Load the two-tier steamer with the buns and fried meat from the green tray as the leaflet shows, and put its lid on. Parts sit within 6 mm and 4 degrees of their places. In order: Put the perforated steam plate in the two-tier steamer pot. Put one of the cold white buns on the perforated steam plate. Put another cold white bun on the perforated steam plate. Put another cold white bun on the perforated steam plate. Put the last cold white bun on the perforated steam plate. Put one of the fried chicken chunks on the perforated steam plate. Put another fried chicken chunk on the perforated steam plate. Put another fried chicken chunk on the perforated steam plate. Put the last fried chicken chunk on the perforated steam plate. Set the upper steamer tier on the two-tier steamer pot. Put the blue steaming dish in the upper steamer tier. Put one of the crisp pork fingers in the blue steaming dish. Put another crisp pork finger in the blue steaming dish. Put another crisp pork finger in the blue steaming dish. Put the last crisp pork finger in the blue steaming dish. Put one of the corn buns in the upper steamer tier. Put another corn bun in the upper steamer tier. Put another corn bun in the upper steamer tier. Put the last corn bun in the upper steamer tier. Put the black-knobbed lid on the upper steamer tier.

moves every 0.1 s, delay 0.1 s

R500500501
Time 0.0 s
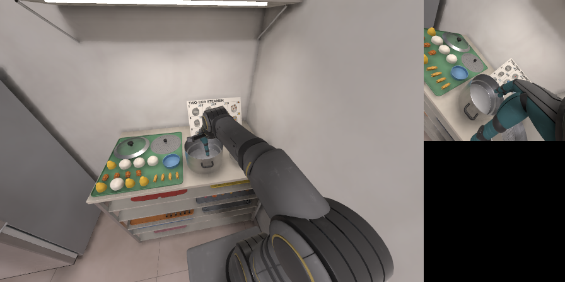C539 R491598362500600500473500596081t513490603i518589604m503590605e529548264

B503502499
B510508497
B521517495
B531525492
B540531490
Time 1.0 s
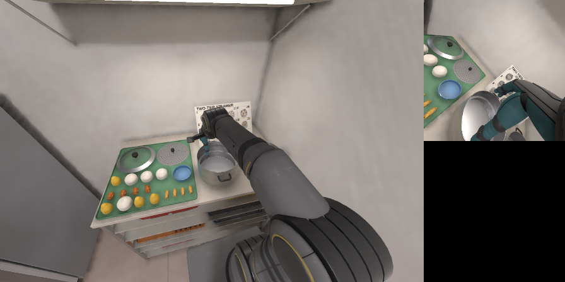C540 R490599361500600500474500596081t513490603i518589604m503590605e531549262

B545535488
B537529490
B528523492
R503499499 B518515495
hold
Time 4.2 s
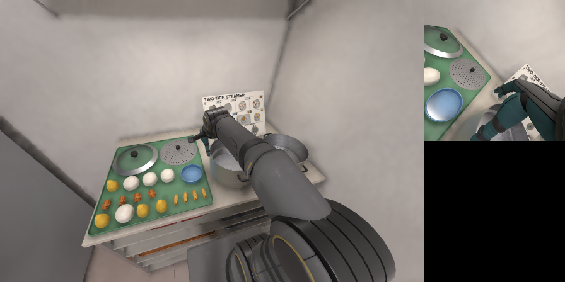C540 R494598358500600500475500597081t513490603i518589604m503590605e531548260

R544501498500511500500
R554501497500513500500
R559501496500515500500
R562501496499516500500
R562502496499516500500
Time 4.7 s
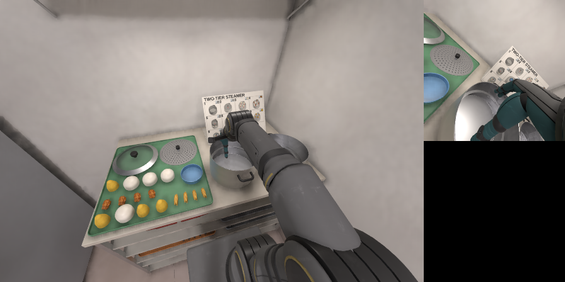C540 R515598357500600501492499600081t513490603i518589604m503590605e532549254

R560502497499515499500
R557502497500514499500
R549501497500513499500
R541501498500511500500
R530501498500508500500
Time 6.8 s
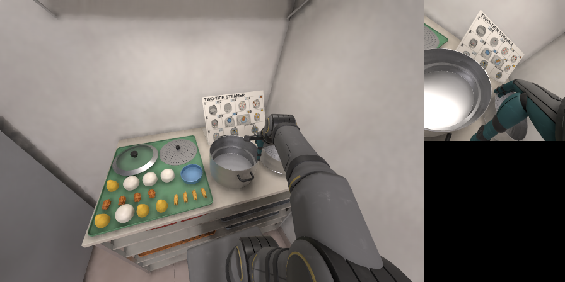C540 R547599355500600500520500598081t513490603i518589604m503590605e532550252

R469506517500494500500t500511501i500489501m500488500
R459507522500492500500t500512500i500488500m500488500
R450510527500491500500t500512500i500489500m500488500
R446511529500490500500t500512500i500489500m500488500
R444511530500489500500t500505500i500498500m500499500
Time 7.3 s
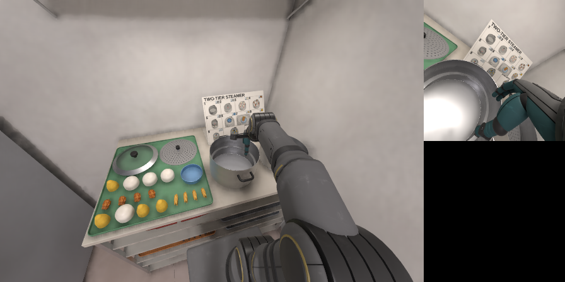C540 R530602364500600500510500599055t513505604i518573605m503573605e531548261

R443511530500489500500t501517498i500490499m500495499
R443511530500489500500t500504500i500497500m500496500
R443511530501489500500i500496500
R443511530501489501500t500504500i500496500m500498500
R444512530501489501500t500498500i500499500m500498500
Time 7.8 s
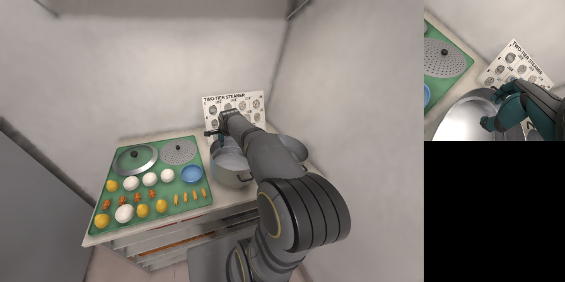C540 R505607377501600500493501600038t513515604i518565605m504566605e527548277

R444513530500489501500
R444514530500489500500m500499500
R445515530501489500500
R444516530501489500500
R445516530501490501500
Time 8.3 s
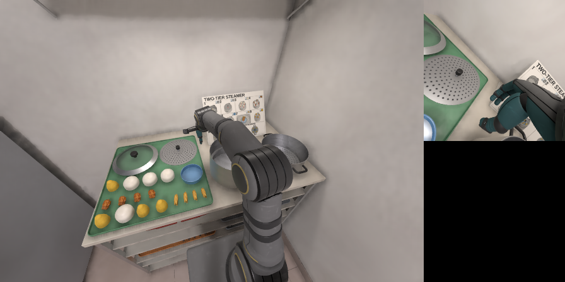C540 R482613388501600499478501598038t513514604i518564605m504565605e521553293

R445517530501490501500
R447517529501490501500
R450517527501490500500
R457516524501491500500
R466516519501493500500
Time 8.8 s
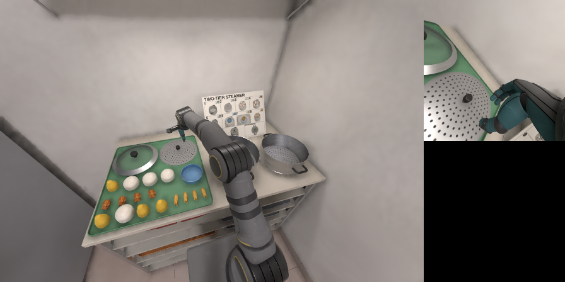C540 R457620401501600499463501593038t513514604i518564605m504565605e509567311

R480515512
R490513506
R498508503
hold
hold
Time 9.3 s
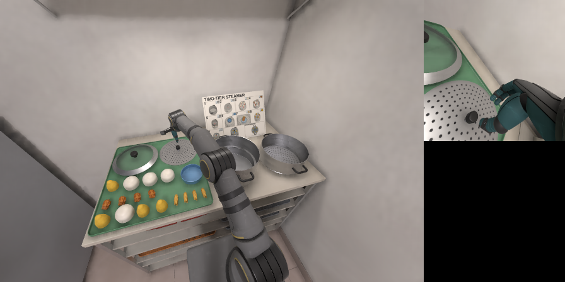C540 R448627406501600500457500590038t513514604i518564605m504565605e503579318

hold
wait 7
R501499499
hold
hold
hold
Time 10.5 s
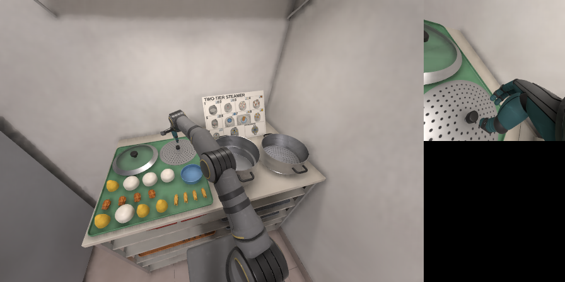C540 R448627406501600500457500590038t513514604i518564605m504565605e504578317

R501506499500499501500
R501514498
R501523497500498501500
R501527498
R501528498
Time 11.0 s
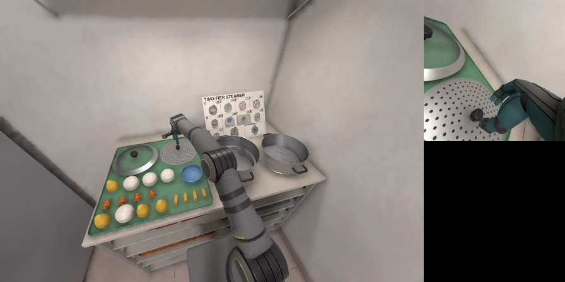C540 R448634405500600500456500590038t513514604i518564605m504565605e504578318

R501526499
R500521500
R501515500
hold
hold
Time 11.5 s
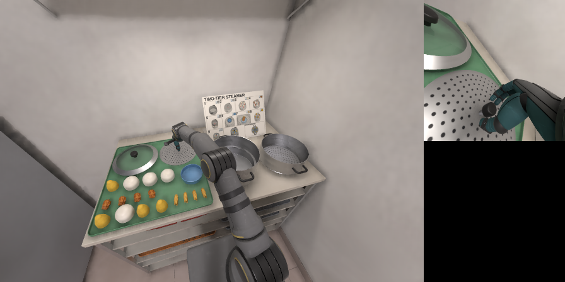C540 R448643405500600500455500590038t513514604i518564605m504565605e504579318

hold
Rt500503500i500497500m500497500
Rt500505500i500495500m500495500
Ri500495500
Rt500504500i500495500m500495500
Rt500504500i500495500m500495500
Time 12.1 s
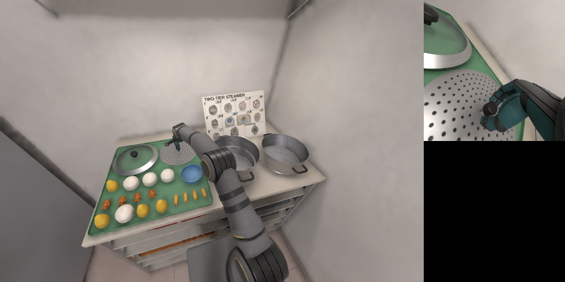C540 R448643405500600500456500590030t513518604i518559605m504560605e504579318

Ri500495500m500495500
Rt500504500i500495500m500495500
Rt500504500i500499500m500495500
Rt500504500i500501500m500495500
Rt499500500i500499500m500499500
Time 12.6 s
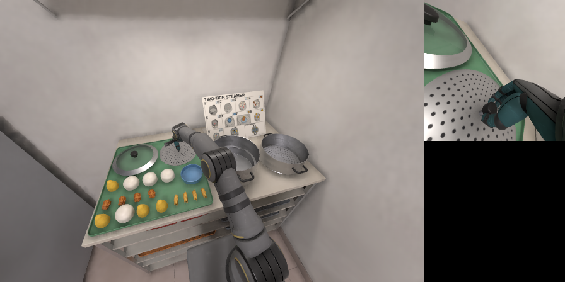C540 R448643405500600500456500590019t513522605i518555606m504553606e504579318

Rt500504499i500495499m500499499
Rt500508498i500492498m500498498
Rt500507498i500494498
Rt500508498i499494498
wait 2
R501491500
R502480498
R506466493
R512457487
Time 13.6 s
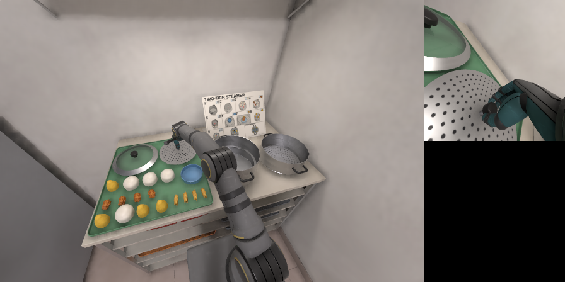C540 R448639405500600500456500590018t513523604i517554605m503553605e504578318

R520453478t501510497i500493498m500497499
R525452471t501511497i500492498
R528453467
R529454466m500496499
R531456465
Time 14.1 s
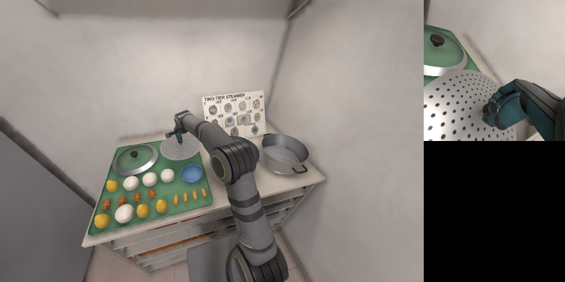C540 R458619394499600501456499590017t513523604i518554605m503553605e512563307

R532460462t502511497
R536470458
R540481457499499500500
R547491461
R553496469
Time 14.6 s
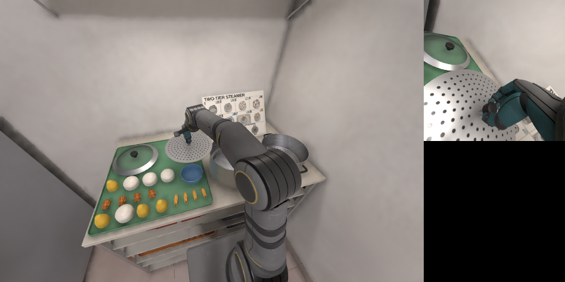C540 R475605374499600501455499589017t513523604i518554605m503552605e524549282

R558499483
R562499494
R563499502
R564499504
R562499505
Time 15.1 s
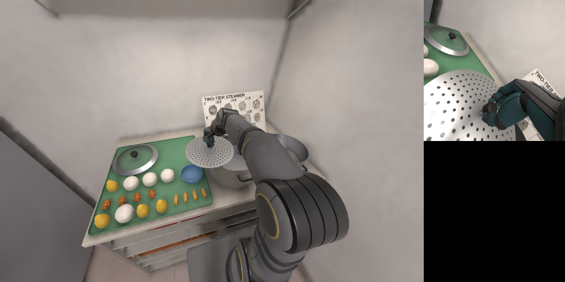C540 R499605370499600500455499589017t513523604i518554606m503552605e528548272

R559500505
R551500504
R542499504
R530500503
R520500502
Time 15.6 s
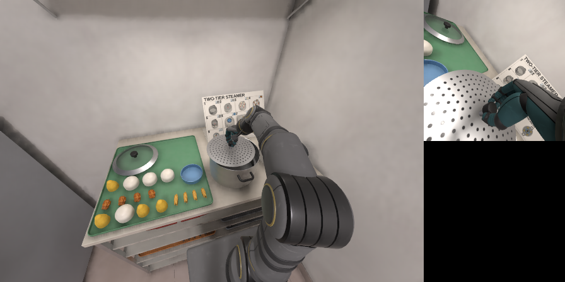C540 R524605372499600500455500589017t513523604i518554606m503552605e530548273

R511500501
Rt500511497m501497499
hold
hold
hold
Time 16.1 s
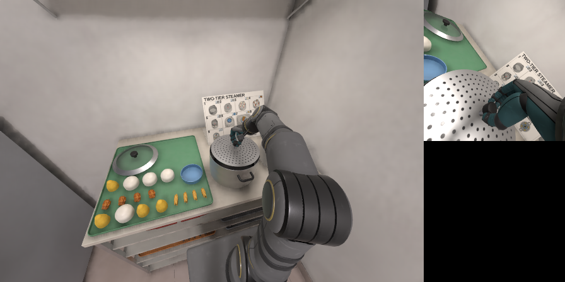C540 R527605372499600500455500589017t513523604i518554605m504552605e530548274

hold
R499499501
hold
R499500501
hold
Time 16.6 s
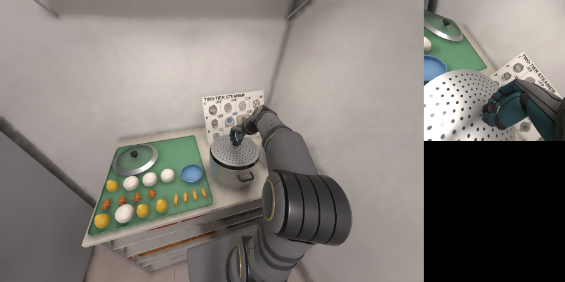C540 R526605372499600500455500589017t513523604i518554606m504552605e530548274

hold
hold
R501505500501501499500
R501511500503502499500
R501522500
R501530500
